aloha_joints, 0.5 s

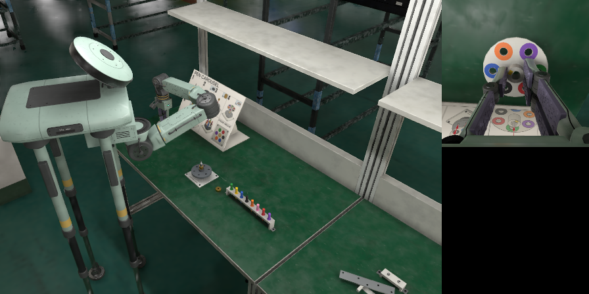R joints -4 108 -84 118 -72 86 -86, 399 384 863, 0 1 -100, -48 88 1, 23. Torso joints 587. Base. Camera 199 -1408 2013, 22 77 -60, 96 -28 0
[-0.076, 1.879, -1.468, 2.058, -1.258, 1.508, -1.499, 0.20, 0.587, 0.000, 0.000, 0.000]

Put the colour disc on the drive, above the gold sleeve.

[0.301, 1.898, -1.306, 2.276, -1.156, 1.552, -1.344, 0.12, 0.586, 0.000, 0.000, 0.000]
